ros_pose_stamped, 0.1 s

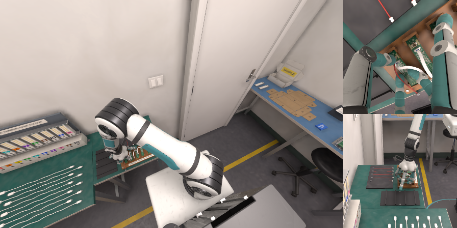R 450 350 831, 14 1 -99, -99 0 -14, 30, tips 0 -25 142, 95 -31 143, 16 16 143, -12 17 143, -95 -31 143. Base. Camera 10 156 1731, 58 -25 -77, -40 -92 0
pose: {position: {x: 0.4500, y: 0.3498, z: 0.8315}, orientation: {x: -0.707, y: 0.704, z: -0.045, w: 0.051}}
gripper: {position: 0.0300}
thumb: {thumb_x: 0.0000, thumb_y: -0.0252, thumb_z: 0.1419}
index: {index_x: 0.0951, index_y: -0.0311, index_z: 0.1431}
middle: {middle_x: 0.0156, middle_y: 0.0162, middle_z: 0.1435}
ring: {ring_x: -0.0125, ring_y: 0.0172, ring_z: 0.1434}
little: {little_x: -0.0951, little_y: -0.0310, little_z: 0.1431}
base: {forward: 0.0000, left: 0.0000, turn_left: 0.000}

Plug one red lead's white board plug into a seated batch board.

pose: {position: {x: 0.4441, y: 0.3476, z: 0.8184}, orientation: {x: -0.708, y: 0.704, z: -0.038, w: 0.039}}
gripper: {position: 0.0275}
thumb: {thumb_x: 0.0000, thumb_y: -0.0230, thumb_z: 0.1430}
index: {index_x: 0.0996, index_y: -0.0326, index_z: 0.1394}
middle: {middle_x: 0.0128, middle_y: 0.0169, middle_z: 0.1435}
ring: {ring_x: -0.0123, ring_y: 0.0169, ring_z: 0.1433}
little: {little_x: -0.0997, little_y: -0.0325, little_z: 0.1394}
base: {forward: -0.0001, left: -0.0002, turn_left: 0.000}
